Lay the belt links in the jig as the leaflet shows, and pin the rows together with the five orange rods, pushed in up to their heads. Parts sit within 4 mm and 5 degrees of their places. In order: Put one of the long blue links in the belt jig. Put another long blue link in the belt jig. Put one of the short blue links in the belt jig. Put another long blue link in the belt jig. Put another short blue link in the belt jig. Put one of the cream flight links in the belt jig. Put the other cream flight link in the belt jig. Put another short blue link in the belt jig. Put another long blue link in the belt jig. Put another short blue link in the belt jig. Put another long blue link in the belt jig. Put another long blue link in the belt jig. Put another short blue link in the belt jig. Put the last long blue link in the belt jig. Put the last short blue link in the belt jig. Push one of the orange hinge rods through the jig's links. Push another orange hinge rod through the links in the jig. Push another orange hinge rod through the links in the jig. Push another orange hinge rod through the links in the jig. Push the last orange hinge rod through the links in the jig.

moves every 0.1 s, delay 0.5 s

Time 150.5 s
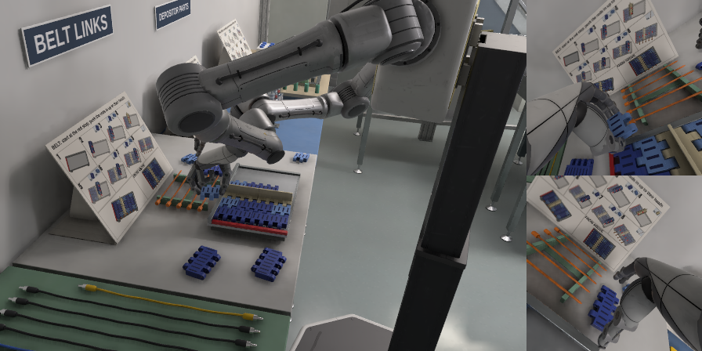C529 R469667579497600500400497507104t509490633i525612635m507613635r489543571e581621603 L474660513495600500600505498045t513481634i525420635m507420636r489453560e470570439

L557494533500505499500t500487498e522526550
L553496531500504499500t500487498e524523546
L543503524500503500500t500487498e522517539
L530511517500502500500t500487498
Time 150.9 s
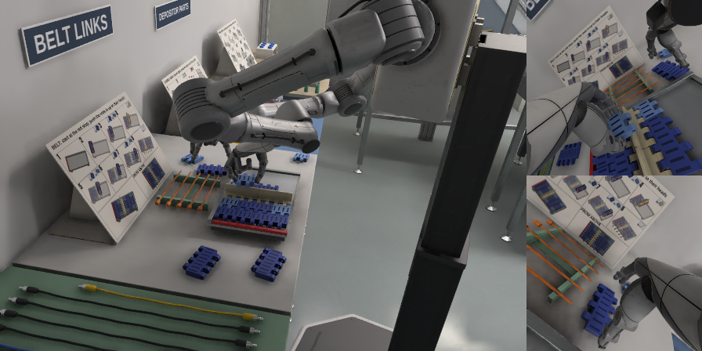C529 R466671581497600500400497507104t509490633i525612635m507613635r489543571e578620604 L499657527495600501599505490045t513481634i525420635m507420636r489453560e474582457

L517519509t500487498
L507526502t500487498
L502526497t500487498e504506498
L500520495t500487498
